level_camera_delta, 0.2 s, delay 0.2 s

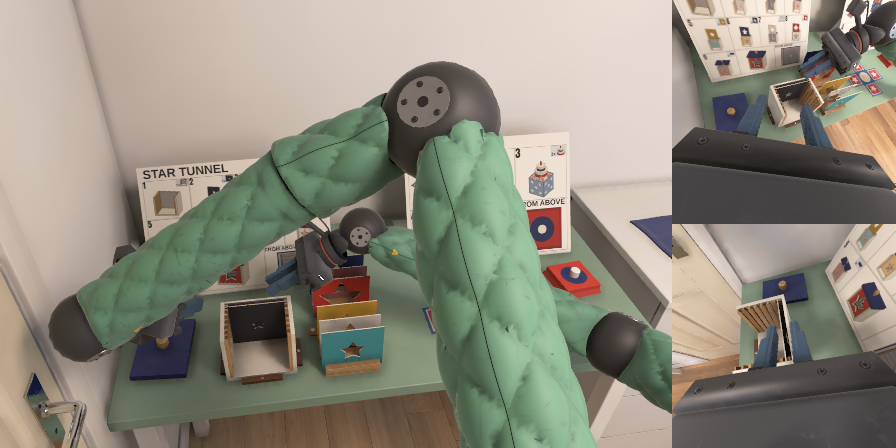R -120 759 789, -83 55 -12, -14 1 99, 18. L -249 651 638, 31 56 77, 93 0 -37, 48. Base. Camera 1719, 0 61 79, 100 0 0

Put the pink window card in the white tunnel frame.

R576497556500499501500 L500500500500500500500 B500500500
